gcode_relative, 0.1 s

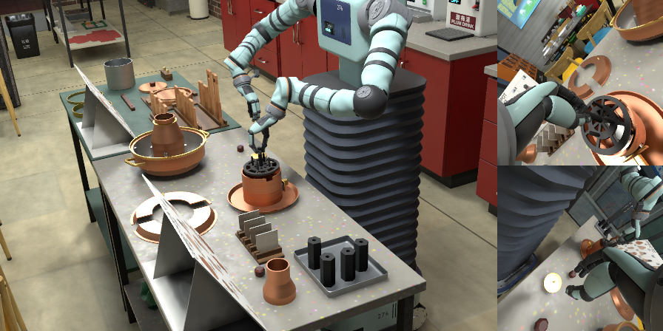R 315 -173 900, 0 1 -100, 1 100 1, 27, tips 13 20 104, 18 59 106, 4 59 105. L 428 141 921, -1 0 -100, -100 0 1, 3, tips 13 -31 105, 17 -50 106, 4 -44 105. Base. Camera 1069 1702 1687, -32 -84 -44, -92 39 -7

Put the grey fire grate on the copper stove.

T1 G91 G1 X0.0 Y0.0 Z0.0 A0.0 B0.0 C0.0 S27.0
T2 G91 G1 X0.0 Y0.0 Z-1.8 A-0.1 B-0.7 C0.0 S0.0
